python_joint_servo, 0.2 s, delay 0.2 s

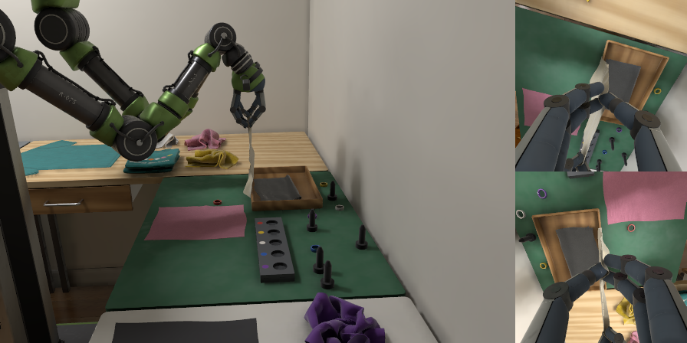R joints -30 41 96 -19 -100 -160, 618 48 239, 0 0 -100, -100 0 0, 0, tips 0 -1 144, 12 12 144, -12 6 147. L joints -5 34 112 -9 -106 -172, 617 195 239, 0 0 -100, 99 16 0, 0, tips 0 5 146, 12 -5 148, -12 -4 147. Torso joints 554. Base. Camera 589 -1149 509, 4 94 -33, 100 -5 -2
right.servo_j([-0.525, 0.717, 1.676, -0.337, -1.754, -2.786])
right.gripper.move(0.000)
right.move_thumb(0.000, -0.001, 0.144)
right.move_index(0.012, 0.012, 0.144)
right.move_middle(-0.012, 0.006, 0.147)
left.servo_j([-0.080, 0.587, 1.947, -0.158, -1.848, -2.996])
left.gripper.move(0.000)
left.move_thumb(0.000, 0.005, 0.146)
left.move_index(0.012, -0.005, 0.148)
left.move_middle(-0.012, -0.004, 0.147)
torso.move(0.554)
base.move(0.000, 0.000, 0.000)

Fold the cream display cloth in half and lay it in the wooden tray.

right.servo_j([-0.503, 0.732, 1.577, -0.320, -1.666, -2.773])
right.move_thumb(0.000, 0.009, 0.139)
right.move_index(0.012, 0.010, 0.143)
right.move_middle(-0.012, -0.007, 0.141)
left.servo_j([-0.075, 0.597, 1.846, -0.152, -1.754, -2.984])
left.move_thumb(0.000, -0.010, 0.138)
left.move_index(0.012, 0.009, 0.141)
left.move_middle(-0.012, 0.009, 0.141)
